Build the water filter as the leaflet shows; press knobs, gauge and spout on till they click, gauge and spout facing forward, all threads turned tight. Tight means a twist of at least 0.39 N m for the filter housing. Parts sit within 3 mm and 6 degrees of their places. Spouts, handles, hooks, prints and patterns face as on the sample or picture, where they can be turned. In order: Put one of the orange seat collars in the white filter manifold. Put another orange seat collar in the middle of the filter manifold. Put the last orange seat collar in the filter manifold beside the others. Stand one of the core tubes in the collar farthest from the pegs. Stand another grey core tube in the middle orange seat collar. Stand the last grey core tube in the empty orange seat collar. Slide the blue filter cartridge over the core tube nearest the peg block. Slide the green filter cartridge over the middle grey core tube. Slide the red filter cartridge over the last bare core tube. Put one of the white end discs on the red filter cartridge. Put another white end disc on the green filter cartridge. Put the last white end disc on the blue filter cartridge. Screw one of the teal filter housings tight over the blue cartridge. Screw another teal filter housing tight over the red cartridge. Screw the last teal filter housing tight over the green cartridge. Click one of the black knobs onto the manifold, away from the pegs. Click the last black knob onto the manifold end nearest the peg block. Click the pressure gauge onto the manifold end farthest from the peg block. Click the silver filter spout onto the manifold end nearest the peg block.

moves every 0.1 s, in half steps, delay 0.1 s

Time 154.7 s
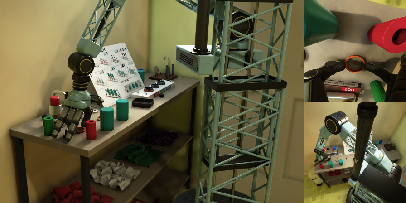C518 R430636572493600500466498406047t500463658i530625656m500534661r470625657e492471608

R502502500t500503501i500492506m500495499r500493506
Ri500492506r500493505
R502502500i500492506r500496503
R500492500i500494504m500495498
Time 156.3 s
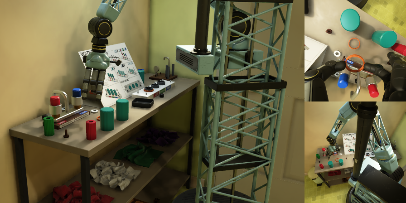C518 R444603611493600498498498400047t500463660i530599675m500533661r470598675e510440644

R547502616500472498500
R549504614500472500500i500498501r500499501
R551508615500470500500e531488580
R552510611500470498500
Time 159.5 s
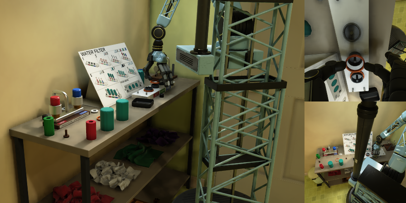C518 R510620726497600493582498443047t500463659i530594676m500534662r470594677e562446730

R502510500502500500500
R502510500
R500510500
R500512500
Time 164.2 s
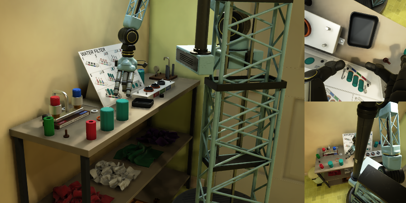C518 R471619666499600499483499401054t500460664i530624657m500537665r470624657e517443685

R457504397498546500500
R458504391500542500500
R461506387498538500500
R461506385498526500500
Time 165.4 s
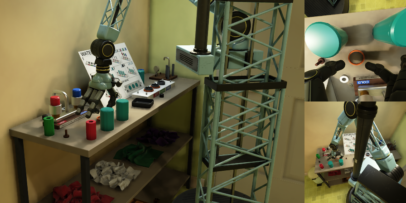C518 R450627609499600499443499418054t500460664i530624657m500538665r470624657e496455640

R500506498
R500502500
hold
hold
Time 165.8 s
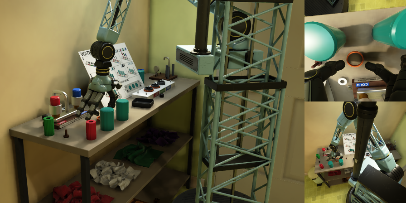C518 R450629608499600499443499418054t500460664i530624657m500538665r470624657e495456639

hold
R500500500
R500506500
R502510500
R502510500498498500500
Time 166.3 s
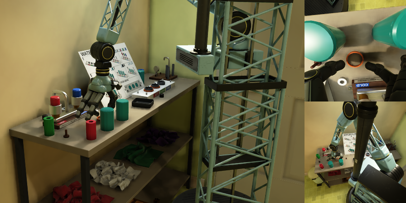C518 R450630608499600499443499418054t500460664i530624657m500538665r470624657e495457639

R502510498
R500510500
R500510498
R500510500
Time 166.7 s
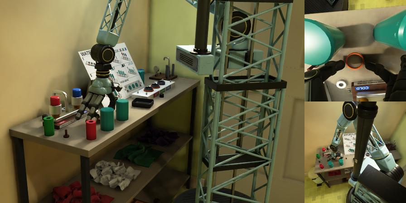C518 R450632608499600498444498417054t500460664i530624657m500538665r470624657e494459639

R500510500
R500510500
R500510500
R502510500
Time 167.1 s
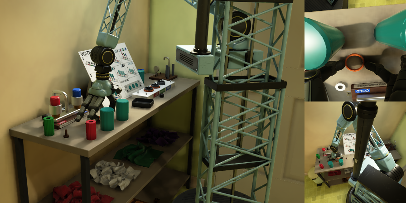C518 R450634608499600498444498417054t500460664i530624657m500538665r470624657e493460639

R502510500
R500498500
hold
hold
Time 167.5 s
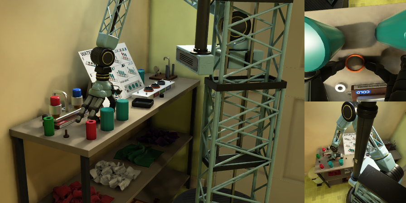C518 R450635608499600498444498417054t500460663i530624657m500538665r470624657e492461638

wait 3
R502500500t500502497m500499497
R502502500500502500500t500505494m500495495
hold
R500502500500502500500t500503497m500496498
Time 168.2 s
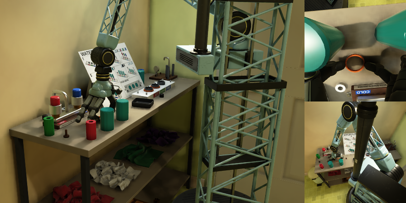C518 R450635608499600498443498418050t500462661i530624657m500535662r470624657e492461638

R500502500t500500501m500501500
R500502500t500499504i500499501m500497499r500499501
Rt500502503i500495504m500494498r500494505
Rt500504501i500493506m500492497r500493506
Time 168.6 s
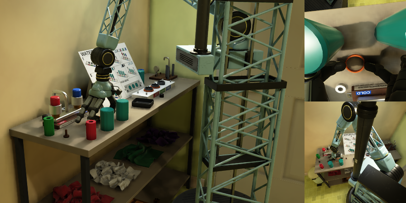C518 R450635608499600498442498418048t500463659i530624657m500534661r470624657e492461638

Rt500502501i500492506m500495499r500492506
Ri500493505r500492506
R500500500i500493505r500492505
R500492500r500494504
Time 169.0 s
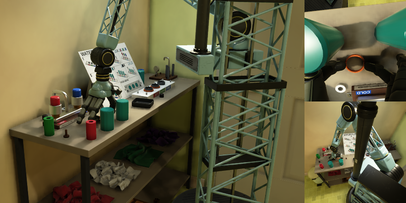C518 R450635608499600498442498418048t500463661i530616664m500534661r470615664e492461638

R502476504
R509448525t500503498i500497503m500495498r500498502
R518428552t500505495i500496503m500494498r500497502
R528436586t500506495i500494504m500493498r500495503
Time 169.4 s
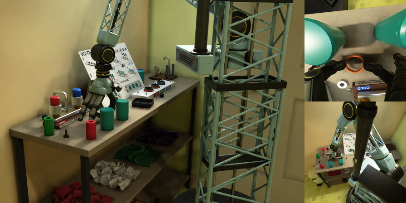C518 R450630610499600498442498418047t500463662i530611667m500533661r470610668e495457641

R534458609m500492497r500493504
R539478617500496498500t500506497i500494503m500491497r500493504
R541486619500490498500t500507497i500494503m500490496r500493504
R543492620500482500500i500493504r500493503
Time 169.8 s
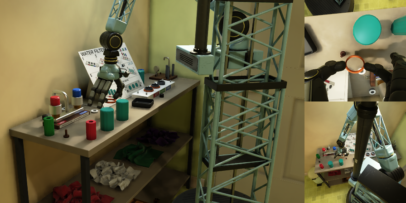C518 R457620631499600498444498417047t500463659i530605671m500533661r470603672e504446656

R543494620500474500500i500493503r500495503
R543496616502470498500
R544494612502466498500i500496502r500498501
R546494606500464500500
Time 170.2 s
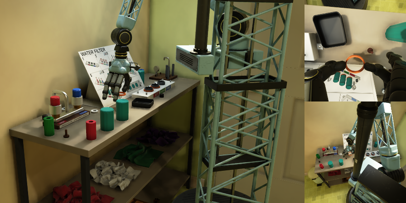C518 R467618656499600498459498409047t500463659i530596675m500534661r470597675e512443675

R545494604500464500500
R547496600500464500500
R545496596502464500500
R547496596502462500500
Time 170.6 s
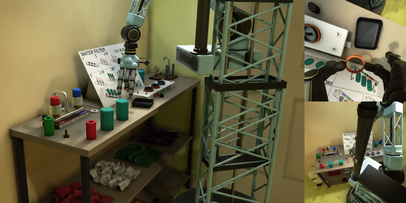C518 R477617678499600497485497401047t500463659i530595676m500534661r470595676e523442694

R551494596500462498500
R552494594500462498500
R554496595500462500500
R554496593500462500500
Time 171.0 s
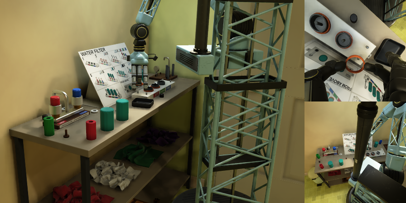C518 R488616698500600497514497401047t500463659i530595676m500534661r470595676e537442711

R558496593500464500500
R560494593502464500500
R562494596502466500500
R562496596500468500500
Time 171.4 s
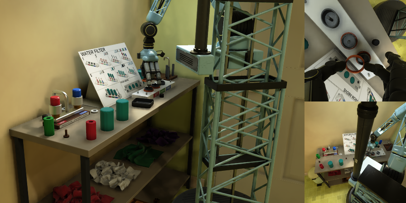C518 R500615718500600498541498409047t500463659i530595676m500534661r470595676e555443724

R562500592500472500500
R555504581502478500500
R545510564502484500500
R535518548500488500500
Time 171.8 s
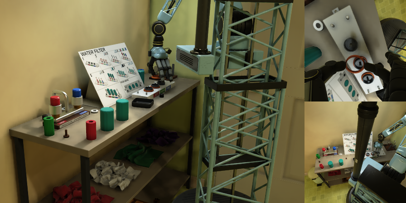C518 R513615737500600498559498420047t500463659i530595676m500534661r470595676e573446734

R522522533
R512520517502498500500
R503512506
R502506502
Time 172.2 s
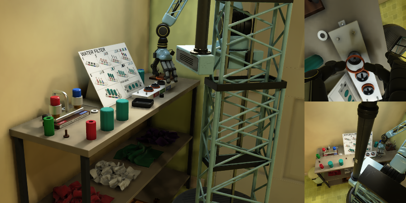C518 R519619745500600498564498423047t500463659i530595676m500534661r470595676e578450738

hold
hold
hold
hold
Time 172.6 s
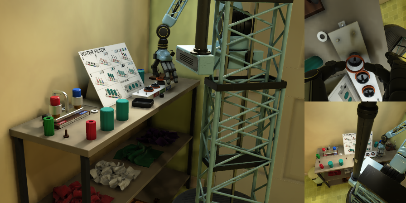C518 R519620745500600498564499423047t500463659i530595676m500534661r470595676e577450738

R500502500
R500504500
R502508502
R502510502
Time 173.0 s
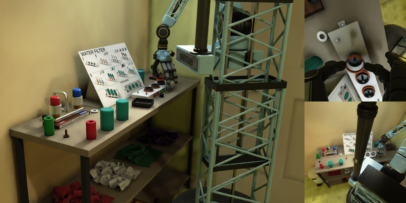C518 R519620745500600499564499423047t500463659i530595676m500534661r470595676e577451738

R502512502502500500500
R502510502
R502510500
R502510500
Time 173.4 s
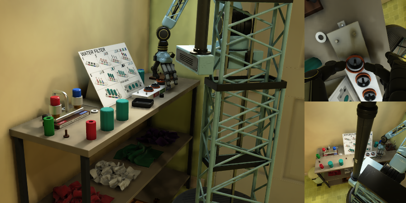C518 R519622745500600499564499423047t500463659i530595676m500534661r470595676e575452739

R502512500
R500512500
R500510500
R500510500
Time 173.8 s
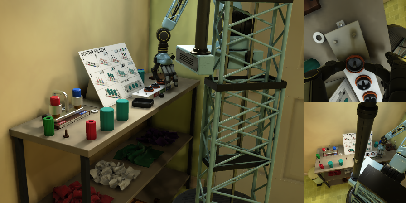C518 R519625745500600499564499423047t500463659i530595676m500534661r470595676e574453740

R500510500
R500512500
R500510500
hold
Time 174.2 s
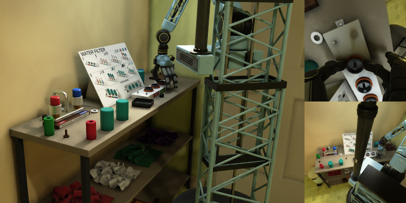C518 R519628745500600499564499423047t500463659i530595676m500534661r470595676e572455741

hold
Rt500505498m500492498r500499500
R502500500500504500500t500502499m500497499r500499500
Rt500500501m500500501r500501500
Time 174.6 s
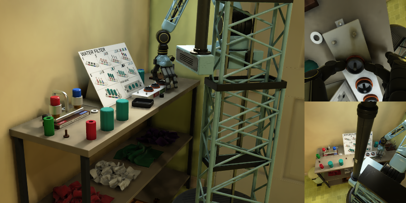C518 R519628745500600499564499423047t500463659i530595676m500534661r470594676e572455741

R500500500t500499502m500501502r500501500
hold
Rt500498503m500502503
Rt500499501m500502503
hold
R500496500m500501502
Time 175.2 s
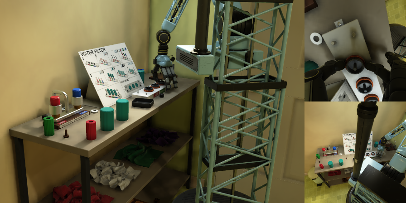C518 R519628745500600499563499422052t500461662i530595676m500537665r470596676e572455741

R500476500
R502456500i500504498r500503498
R502444498t500499501i500516491m500500499r500516491
R500448500500502500500i500522487m500500499r500517491
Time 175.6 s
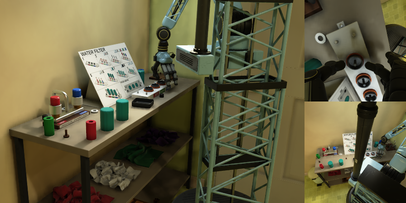C518 R520621745500600500563500422053t500461662i530597675m500537666r470597675e575452739

R498468500i500519488r500516490
R500488500i500514489r500514489
Ri500509493r500512491
Ri500506495
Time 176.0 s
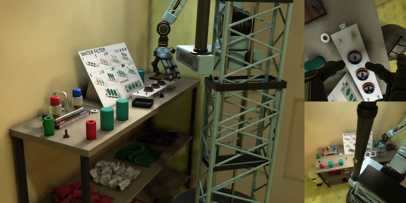C518 R519615745500600500562500422054t500460663i530618662m500537665r470616664e579447736

Rm500501500
Rt500493506m500507505
Rt500476514i500502498m500524513
R500500500t500459514m500537513r500501499
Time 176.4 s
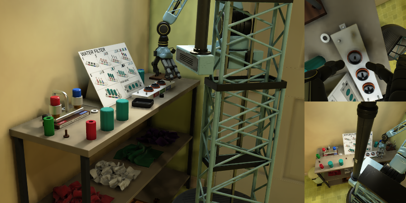C518 R519616745500600499562500422062t500456666i530622660m500542669r470624658e579447736

Rt500458507m500542507
Rt500472501m500525501
Rm500515499
Rt500493498
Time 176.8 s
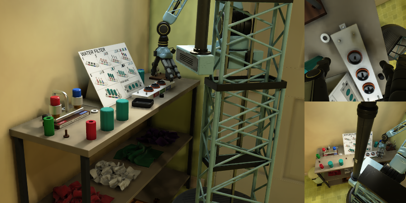C518 R519616745500600499562500422150t500412677i530622660m500586679r470625657e579447736

Rm500503499
Rt500499499m500498500
R500498502t500504500m500495500
R500496502500502500500t500507500m500492500
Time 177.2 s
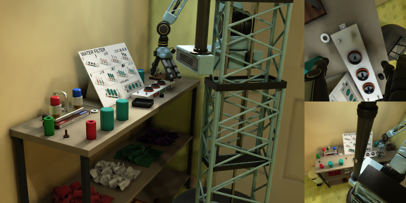C518 R519616745500600499562500422152t500410676i530622660m500589678r470625657e579447736

R502494504500504500500t500509500m500491500
R501492506500504500500t500510499m500490499
R501488506500506500500t500509499m500490499
R503486508500508500500t500507500m500490500
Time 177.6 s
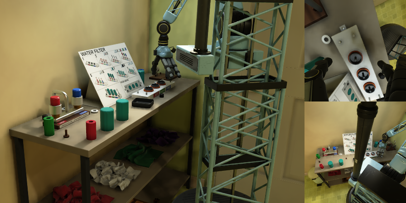C518 R520614747500600499560499420132t500421676i530622659m500576678r470625657e580447735

R504482519498516500500t500506500m500490500
R506480533498526500500t500506500m500489500
R511478546498534500500t500507500m500489500
R512476552498542500500t500508500m500489500
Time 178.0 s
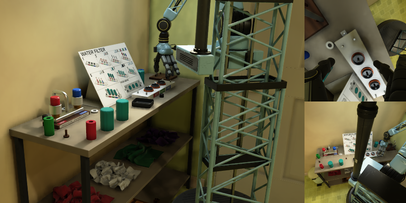C518 R521610752500600498547498412112t500428676i530622659m500563678r470625657e583445735

R514476558498550500500t500508500m500489500
R515480564496556500500t500509500m500488500
R516480568496564500500t500509500m500488500
R518480572496568500500t500509500m500488500
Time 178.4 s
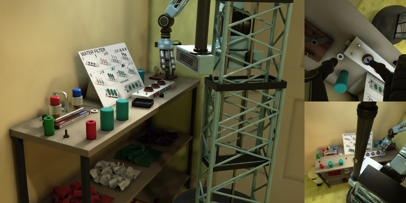C518 R524606764500600496510496401089t500437676i530622659m500550678r470625657e588445735

R518480572496568500500t500509500m500488500
R518484572496566500500t500509500m500488500
R516486570498560502500t500509500m500490500
R516488568498552502500t500510500m500495500
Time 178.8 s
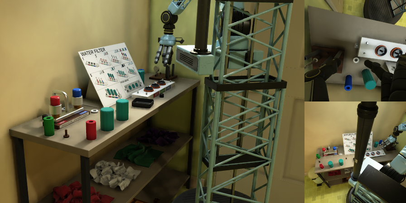C518 R528602780497600493461493408065t500447676i530622659m500535678r470625657e590446736

R515496560500540502500t500511500m500497500
R512506552500530502500t500511500m500498500
R508514535500516500500t500512500
R506516521500506500500t500501499m500498499
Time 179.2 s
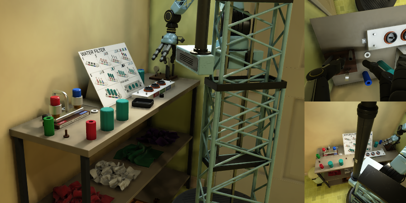C518 R531602792494600493437491423049t500459676i530622659m500531678r470625657e592449739

R501512510t500503499i500501499m500493499r500497503
R502506504t500503499i500502498m500500501r500499500
R500502500t500505500m500502501
Rt500505500i500503497r500501499
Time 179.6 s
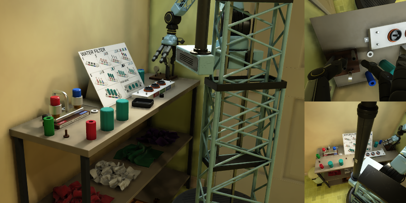C518 R531604794494600493436491424042t500463676i530621660m500528678r470622659e592452741

Rt500501500m500499499
Rt500502500i500505496m500501499
Ri500504496m500498500
R502508500t500505500i500503497m500496500
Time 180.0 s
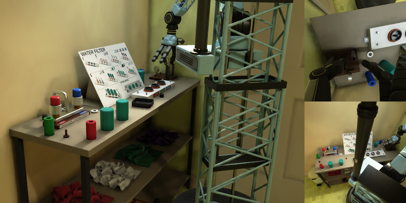C518 R531604794494600493436491424040t500466676i530623659m500529678r470622659e592452741

R502518500
R502526500t500504500m500495500
R500530500t500504500m500496500
R500532500t500504500m500496500
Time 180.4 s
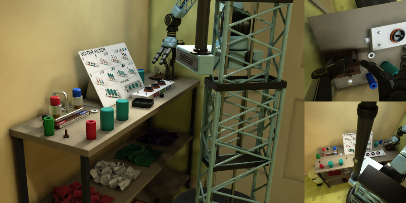C518 R532608794494600493436491424031t500470676i530624657m500525678r470623659e591453742

R500532500t500504500m500496500
R500526500t500504500m500496500
R500522498t500504500m500496500
R500512500t500504500m500496500
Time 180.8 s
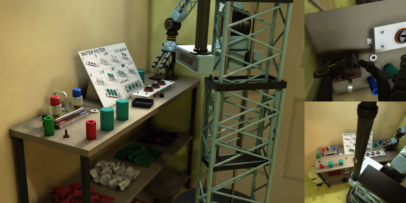C518 R531614794494600493436491424022t500475676i530624657m500520678r470623659e590457745

Rt500504500m500496500
Rt500504500m500496500
Rt500504500m500496500
Rt500499500m500499500
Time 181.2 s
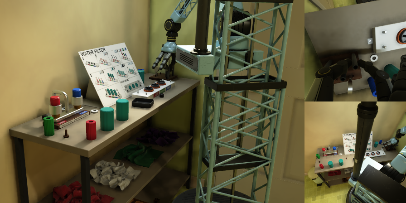C518 R531615794494600493436491424014t500479676i530624657m500516678r470623659e590458746

Rt500509497i500497503m500485494r500500499
Rt500519492i500493506m500470485r500497503
Rt500527487m500461477r500493505
Ri500492506m500463478r500493506
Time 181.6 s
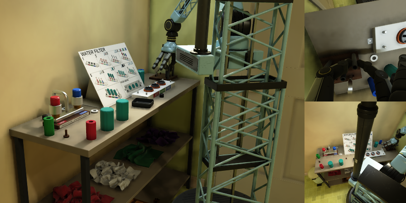C518 R531615794494600493436491424009t500480675i530620661m500513677r470619662e590458746

Rt500527487i500492506m500462477r500492506
Ri500492506r500492505
Ri500492505r500493505
R500498500i500492505r500494504
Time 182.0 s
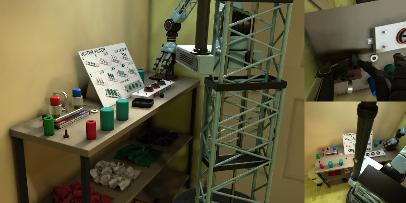C518 R531615794494600493436491424008t500481675i530611668m500513677r470609669e590458746

R500488500i500492505r500493504
R498476496i500492505r500497501
R493456475r500498501
R484444450r500497502
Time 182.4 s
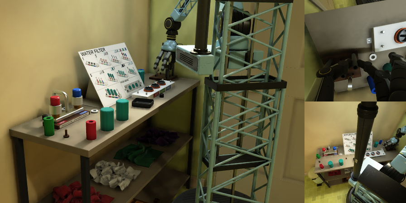C518 R531612794494600493436491424008t500481675i530601674m500513677r470603673e590457745

R471452418r500495502
R462470393r500497501
R459484381
R459488379r500496501
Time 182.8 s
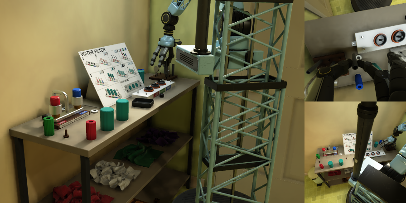C518 R524603775494600494436491424008t500481675i530599675m500513677r470599675e587445735

R459490379
R457490380
R457490380
R459490381
